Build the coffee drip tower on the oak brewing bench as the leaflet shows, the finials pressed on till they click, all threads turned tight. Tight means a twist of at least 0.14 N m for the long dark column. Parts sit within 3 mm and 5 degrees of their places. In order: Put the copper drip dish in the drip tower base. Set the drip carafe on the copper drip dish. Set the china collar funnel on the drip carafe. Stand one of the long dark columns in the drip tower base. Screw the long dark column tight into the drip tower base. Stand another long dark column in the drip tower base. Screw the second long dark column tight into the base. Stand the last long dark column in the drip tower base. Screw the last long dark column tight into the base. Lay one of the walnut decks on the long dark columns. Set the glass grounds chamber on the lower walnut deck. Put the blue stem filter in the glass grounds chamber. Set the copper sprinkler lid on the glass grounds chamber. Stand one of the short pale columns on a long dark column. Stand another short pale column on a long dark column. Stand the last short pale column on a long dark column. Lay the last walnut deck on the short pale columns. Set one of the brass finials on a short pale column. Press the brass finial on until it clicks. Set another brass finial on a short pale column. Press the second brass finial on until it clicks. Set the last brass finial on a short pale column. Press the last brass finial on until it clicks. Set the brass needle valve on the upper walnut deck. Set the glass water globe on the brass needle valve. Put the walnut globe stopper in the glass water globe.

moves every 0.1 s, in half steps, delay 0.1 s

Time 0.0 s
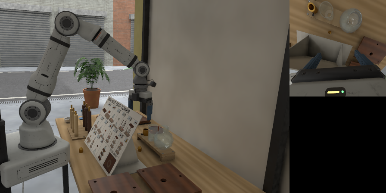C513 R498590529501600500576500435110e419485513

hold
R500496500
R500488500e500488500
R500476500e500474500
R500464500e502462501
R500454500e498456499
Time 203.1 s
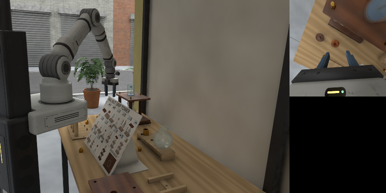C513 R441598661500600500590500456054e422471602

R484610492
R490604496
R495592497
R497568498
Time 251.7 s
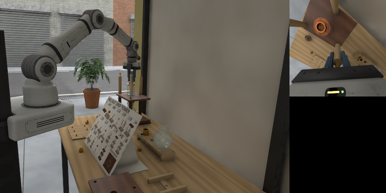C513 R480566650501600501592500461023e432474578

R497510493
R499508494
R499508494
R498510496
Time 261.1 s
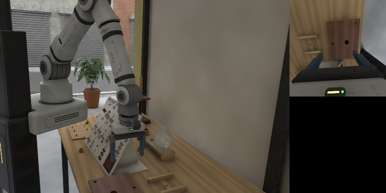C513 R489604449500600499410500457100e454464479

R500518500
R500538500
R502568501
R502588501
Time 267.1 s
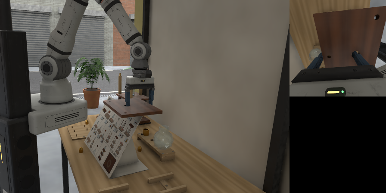C513 R498568496500600500410500456094e438441515

R508482616
R508482616
R508482616
R508482616
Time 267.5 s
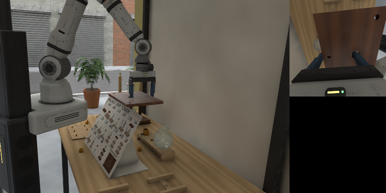C513 R500564519501600499410500456094e435439524

R505482616503498499500
R502482614
R501482616500498500500
R499482615
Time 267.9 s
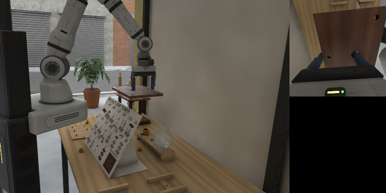C513 R501560546501600500411501455094e433439534

R498484617
R496482616502498501500
R494482616
R492482615
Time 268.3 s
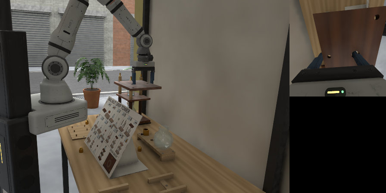C513 R501557567501600500411501455094e433439541

R491484617
R489484616
R486484616500498500500
R485482615
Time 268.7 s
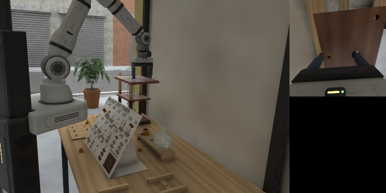C513 R498553593501600500411500454094e434442552

R485482615
R483482614
R480484615502498501500
R479482614
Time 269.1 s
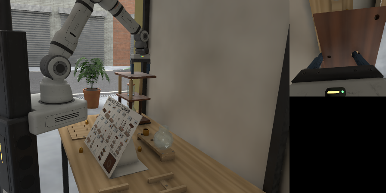C513 R495550617501600499411500454094e435446563

R477482613
R475482612
R472482612501498498500
R471482611
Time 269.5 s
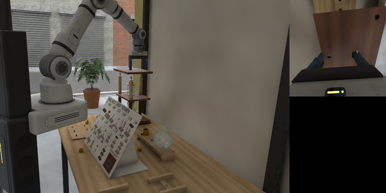C513 R490547637500600500412500453094e436451572

R469488610
R469498606
R473522592
R480544570
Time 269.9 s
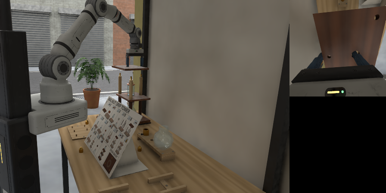C513 R484545660501600500412501452094e435459585

R486548541
R493538519
R497518505
hold
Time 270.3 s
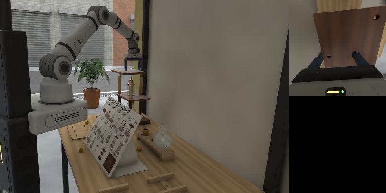C513 R481554670501600500412501452094e436467593

hold
hold
R501498498499500502500
hold
hold
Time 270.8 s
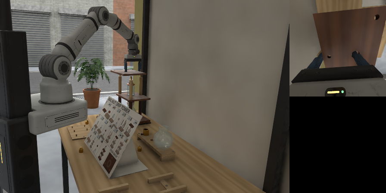C513 R481555670501600500412501452094e436468593

hold
R498496499
hold
R500496500
R506498506
R512498515
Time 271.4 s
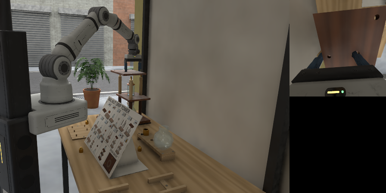C513 R481554671501600500412501452094e436468594

R521498527
R528498534
R531500538
R531500538
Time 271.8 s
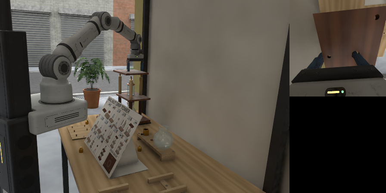C513 R486554676501600500412501452094e439474597

R523504528
R513508517
hold
R500500500
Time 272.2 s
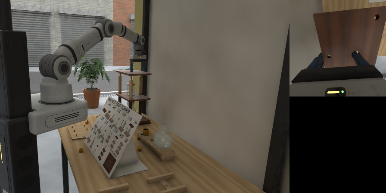C513 R490556682501600500412501452094e443484602

hold
hold
R498500499
R498504499
R498506499
